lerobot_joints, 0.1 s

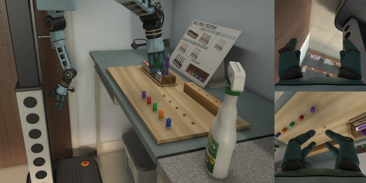R joints 74 86 -100 124 61 -65 -14, 386 -370 1037, 19 -11 -98, 50 87 0, 24, tips 19 -20 131, 19 20 131, -19 20 131, -19 -20 131. L joints -13 22 -51 45 -147 49 -46, -20 283 643, -51 8 -86, 27 -93 -25, 112, tips 19 66 131, 19 -66 131, -19 -66 131, -19 66 131. Torso joints 898. Base. Camera 15 -1149 1323, 32 86 -40, 94 -32 5
{"right_j1.pos": 74.0, "right_j2.pos": 86.4, "right_j3.pos": -100.3, "right_j4.pos": 123.8, "right_j5.pos": 60.7, "right_j6.pos": -65.1, "right_j7.pos": -14.3, "right_grip.pos": 22, "right_thumb_x.pos": 18.6, "right_thumb_y.pos": -20.1, "right_thumb_z.pos": 131.5, "right_index_x.pos": 18.6, "right_index_y.pos": 20.4, "right_index_z.pos": 131.3, "right_middle_x.pos": -18.6, "right_middle_y.pos": 20.1, "right_middle_z.pos": 130.9, "right_ring_x.pos": -18.6, "right_ring_y.pos": -20.0, "right_ring_z.pos": 131.2, "left_j1.pos": -12.5, "left_j2.pos": 21.7, "left_j3.pos": -50.7, "left_j4.pos": 44.7, "left_j5.pos": -147.0, "left_j6.pos": 48.7, "left_j7.pos": -45.7, "left_grip.pos": 100, "left_thumb_x.pos": 18.6, "left_thumb_y.pos": 66.1, "left_thumb_z.pos": 131.1, "left_index_x.pos": 18.6, "left_index_y.pos": -66.1, "left_index_z.pos": 131.0, "left_middle_x.pos": -18.6, "left_middle_y.pos": -66.1, "left_middle_z.pos": 131.0, "left_ring_x.pos": -18.6, "left_ring_y.pos": 66.1, "left_ring_z.pos": 131.0, "t1.pos": 898.0, "forward.pos": 0.0, "left.pos": 0.0, "turn_left.pos": 0.0}

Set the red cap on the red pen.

{"right_j1.pos": 69.2, "right_j2.pos": 92.6, "right_j3.pos": -103.4, "right_j4.pos": 117.8, "right_j5.pos": 63.9, "right_j6.pos": -55.5, "right_j7.pos": -25.3, "right_grip.pos": 22, "right_thumb_x.pos": 18.6, "right_thumb_y.pos": -20.3, "right_thumb_z.pos": 131.5, "right_index_x.pos": 18.6, "right_index_y.pos": 20.5, "right_index_z.pos": 131.3, "right_middle_x.pos": -18.6, "right_middle_y.pos": 20.5, "right_middle_z.pos": 130.8, "right_ring_x.pos": -18.6, "right_ring_y.pos": -19.6, "right_ring_z.pos": 131.1, "left_j1.pos": -12.5, "left_j2.pos": 21.7, "left_j3.pos": -50.7, "left_j4.pos": 44.7, "left_j5.pos": -146.9, "left_j6.pos": 48.7, "left_j7.pos": -45.7, "left_grip.pos": 100, "left_thumb_x.pos": 18.6, "left_thumb_y.pos": 66.1, "left_thumb_z.pos": 131.0, "left_index_x.pos": 18.6, "left_index_y.pos": -66.1, "left_index_z.pos": 131.0, "left_middle_x.pos": -18.6, "left_middle_y.pos": -66.1, "left_middle_z.pos": 131.0, "left_ring_x.pos": -18.6, "left_ring_y.pos": 66.1, "left_ring_z.pos": 131.0, "t1.pos": 898.0, "forward.pos": 0.0, "left.pos": 0.1, "turn_left.pos": 0.0}
